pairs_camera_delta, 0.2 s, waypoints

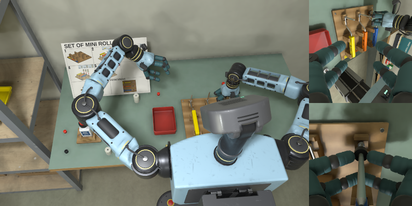R 364 -13 1310, 2 54 84, 100 -6 2, 13, tips 19 -14 109, 19 15 108, -19 6 108, -19 -6 108. L 34 -134 1135, 73 45 52, 69 -43 -59, 44, tips 19 30 131, 19 -30 131, -19 -30 131, -19 30 131. Base. Camera 1992, -2 -54 -84

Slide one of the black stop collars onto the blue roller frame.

R: position x=+1 y=+1 z=+2 rotation rx=+0.1 ry=-0.1 rz=+0.0 grip=-13 thumb thumb_x=+0 thumb_y=+2 thumb_z=-1 index index_x=+0 index_y=-3 index_z=-2 middle middle_x=+0 middle_y=-3 middle_z=-2 ring ring_x=+0 ring_y=+3 ring_z=-2 | L: position x=+0 y=+0 z=+0 grip=+1 thumb thumb_x=+0 thumb_y=+0 thumb_z=+0 index index_x=+0 index_y=+0 index_z=+0 middle middle_x=+0 middle_y=+0 middle_z=+0 ring ring_x=+0 ring_y=+0 ring_z=+0 | base forward=+0 left=+0 turn_left=+0.0
